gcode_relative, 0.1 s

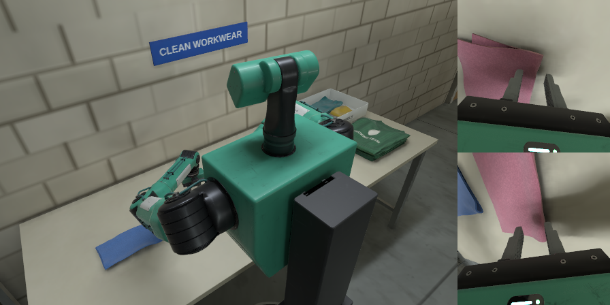R 457 -8 57, 7 48 -87, -14 -86 -49, 36. L 635 -32 36, -1 1 -100, -18 -98 -1, 36. Base. Camera -356 416 1025, 68 -45 -58, -58 -81 -5

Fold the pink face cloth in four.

T1 G91 G1 X1.0 Y1.1 Z-8.9 A1.7 B-0.3 C0.0 S35.6
T2 G91 G1 X-0.1 Y0.4 Z-3.9
